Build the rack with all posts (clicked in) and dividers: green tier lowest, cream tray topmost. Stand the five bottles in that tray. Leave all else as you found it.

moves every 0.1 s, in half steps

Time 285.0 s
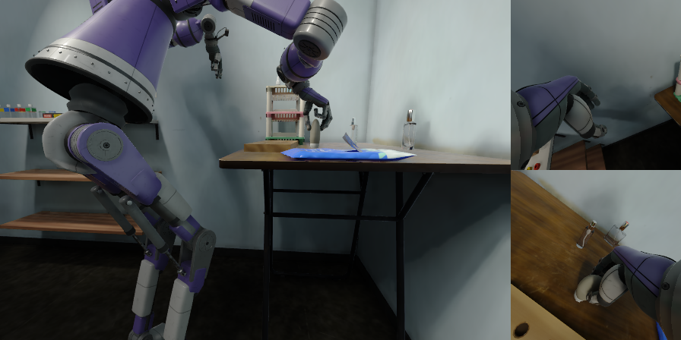C510 R556493463500600500599501489026t515524624i524565626m506565625r490540560e536442390 L452425562500600500497500400043t515482624i524425625m506424625r490460566e378396542

R502478506r500501497
R503456512500496500500e511484511
R506434530500488500500e515480522
R511418547500482500500r500501498e517480536
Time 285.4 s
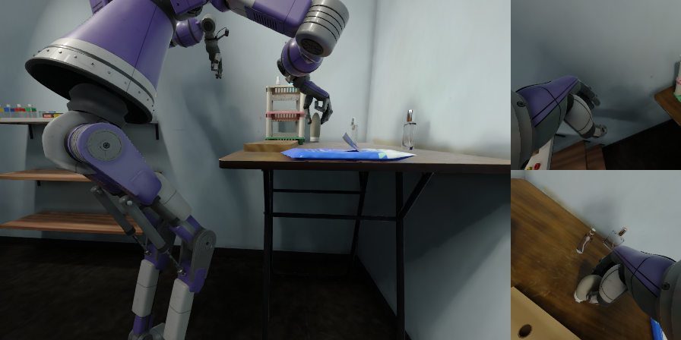C510 R557485466500600500600500492026t515524624i524565626m506565625r490541557e538439392 L452425562500600500497500400043t515482624i524425625m506424625r490460566e378396542

R514408559500478500500e517480547
R514408559498476501500
R514404561500476500500r500501499
R514406559500478500500
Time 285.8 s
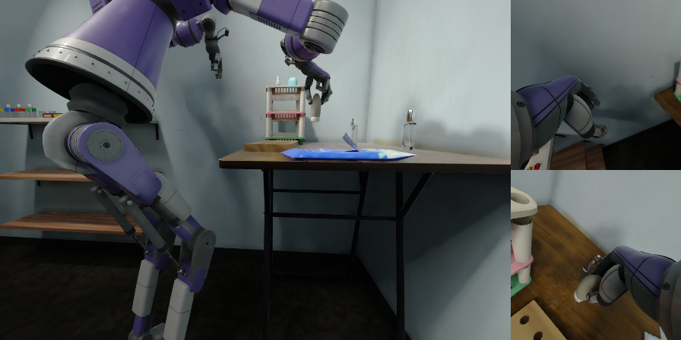C510 R560466478499600499600501508026t515524624i524565626m506565625r490542556e541435403 L452425562500600500497500400043t515482624i524425625m506424625r490460566e378395542

R511404563502476499500
R508404562500476500500
R505406559500476500500
R503402559502476499500e508454562
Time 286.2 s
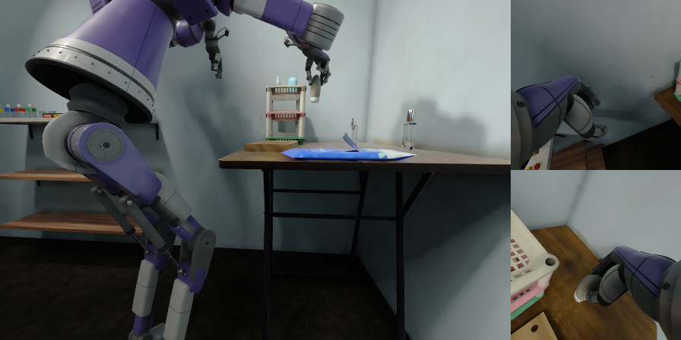C510 R561446491499600499597501525026t515524624i524565626m506565625r490543555e543429416 L452425562500600500497500400043t515482624i524425625m506424625r490460566e378395541

R498406559502476499500e505450559
R496412562500472500500
R489428572500468500500
R484452580502466499500
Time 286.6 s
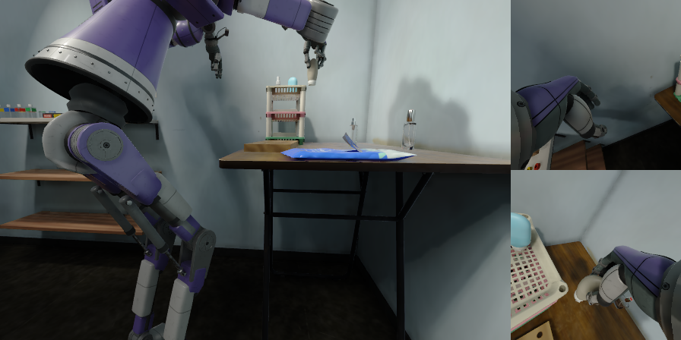C510 R560428504499600499590501544026t515524624i524565626m506565625r490543555e543419429 L452425562500600500497500400043t515482624i524425625m506424625r490460566e378395541

R474476582502464499500
R466492581502462499500
R459500580501460497500
R454502577502462499500
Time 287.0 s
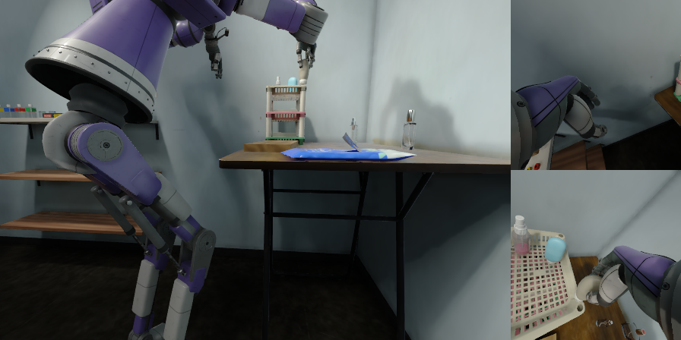C510 R554425521500600499575501566026t515524624i524565626m506565625r490543555e539416440 L452425562500600500497500400043t515482624i524425625m506424625r490460566e378395542

R444502575500464500500
R438502569500464500500
R432500565502464499500
R430500561502464499500e476492540
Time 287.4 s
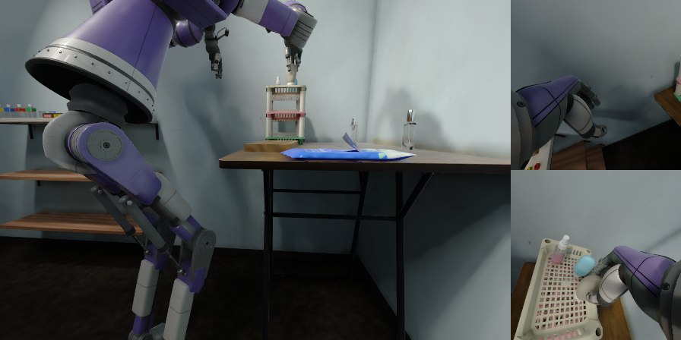C510 R541426535500600499555501584026t515524624i524565626m506565625r490543555e534415451 L452425562500600500497500400043t515482624i524425625m506424625r490460566e378395542

R431508559500466500500e474494537
R440518549500470500500t503513497i498491497
R462532529501482502500
R485542511
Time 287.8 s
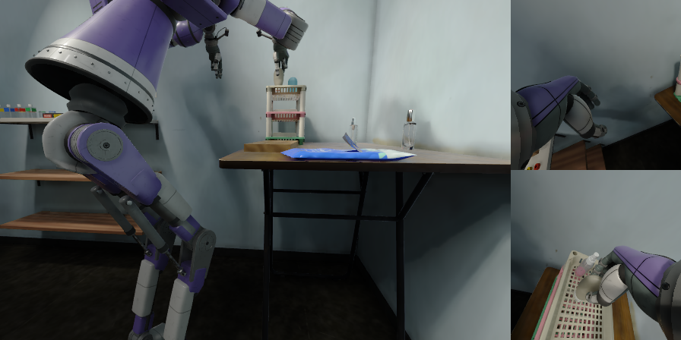C510 R529429545500600499537501593026t516524625i524565626m506565625r490543555e529416457 L452425562500600500497500400043t515482624i524425625m506424625r490460566e378396542

R500534500
R502518499502500499500
R500506500
R500502500
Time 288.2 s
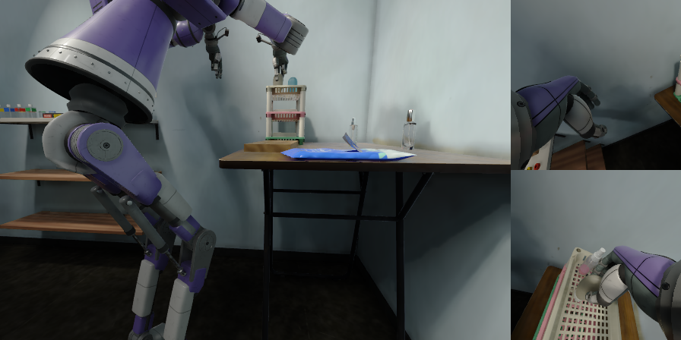C510 R529434545500600500536500593026t516523625i524565626m506565625r490543555e529419456 L452425562500600500497500400043t515482624i524425625m506424625r490460566e378396542

hold
hold
Rt500513497
R500500500
hold
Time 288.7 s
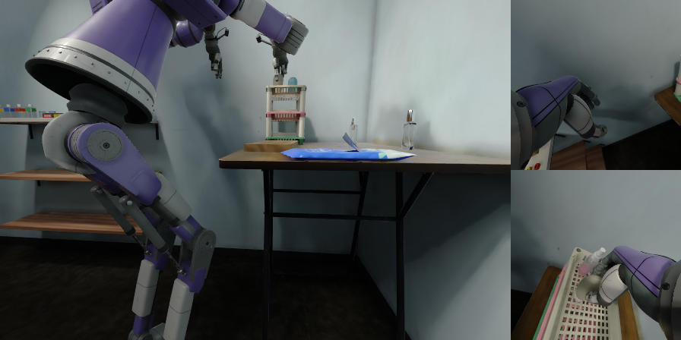C510 R529434545500600500536500593026t515523625i524565626m506565625r490543555e529419456 L452425562500600500497500400043t515482624i524425625m506424625r490460566e378396542

R500504500
R499510498
R499512498
R499510498
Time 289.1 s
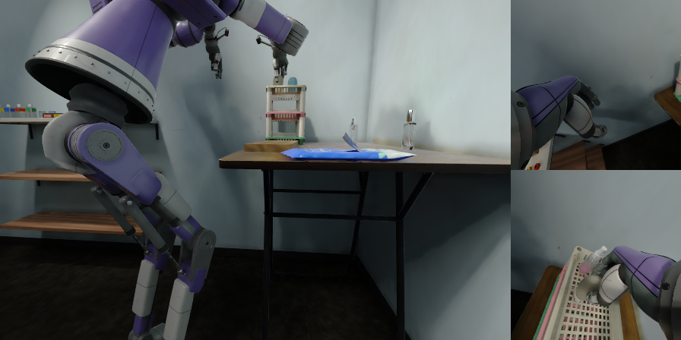C510 R529436545500600500536500593026t515523624i524565626m506565625r490543555e529420456 L452425562500600500497500400043t515482624i524425625m506424625r490460566e378396542

R499506498
hold
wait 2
Rt501507499i499496499m500498499
R500500500t501500500i500500501m500499500
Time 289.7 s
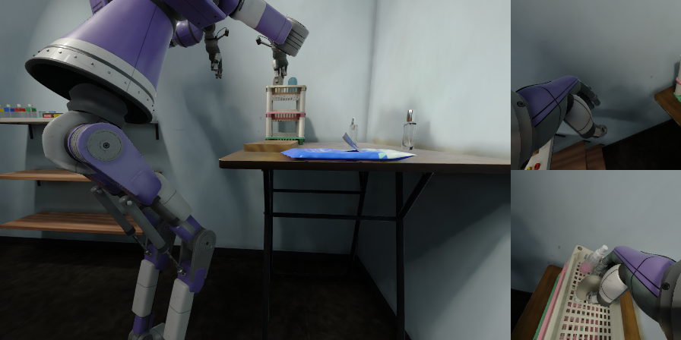C510 R529436545500600500536500593027t515523624i524565626m506565625r490543555e529421455 L452425562500600500497500400043t515482624i524425625m506424625r490460566e378396542

Rt500499500i500501500m500501500
Rt500498500i500501500m500502500
R500500500t500498500i500502499m500503500
R500494500t500497500i500503500m500503500
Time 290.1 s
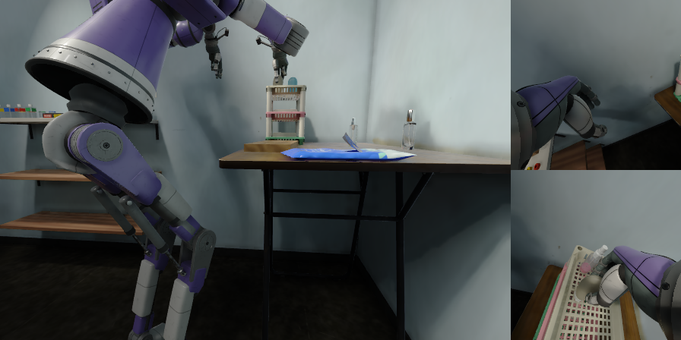C510 R529436545500600500536500593031t515521625i524567626m506567625r490543555e529420455 L452425562500600500497500400043t515482624i524425625m506424625r490460566e378396542

R500476500t500493500i500510500m500509500r500499504
R502454499t500491500i500513500m500512500r500499505
R508430492t500494500r500500507
R520422481t500498500r500499506
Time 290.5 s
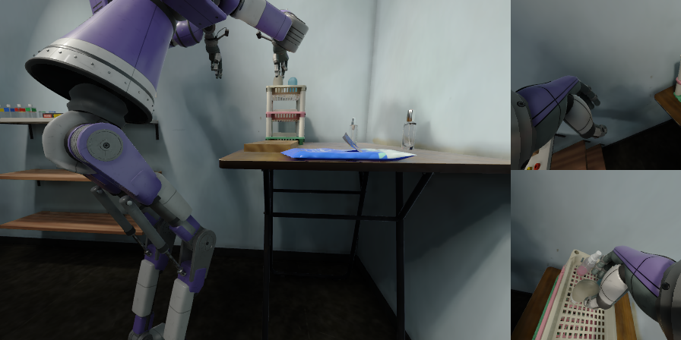C510 R530428545500600500536500593051t515513625i524579626m506579625r490542560e529416457 L452425562500600500497500400043t515482624i524425625m506424625r490460566e378396542

R543452456r500499505
R566498434
R575534426r500499502e545528425
R573546426e541532420
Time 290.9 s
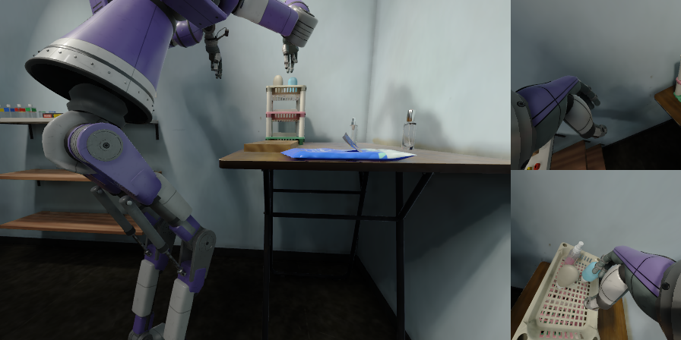C510 R541425533500600500536500593052t515513625i524581626m506580625r490541565e536416447 L452425562500600500497500400043t515482624i524425625m506424625r490460566e378396542

R567552431498502501500e532534420
R568556429
R567556431
R569560430
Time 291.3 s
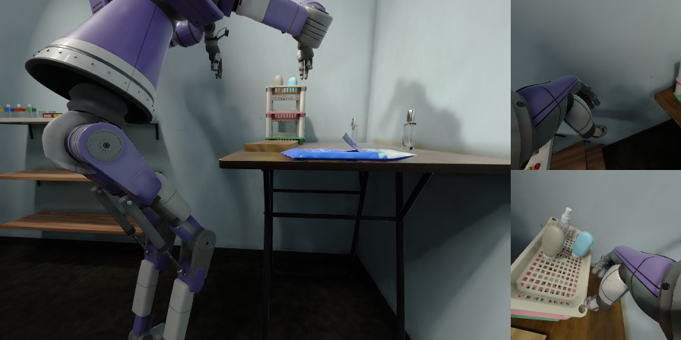C510 R555436518500600499537501593052t515513625i524581626m506580625r490540566e542423431 L452425562501600500497500400043t515482624i524425625m506424625r490460566e378396542

R569560430
R567558431
R567560431500502500500
R566562434
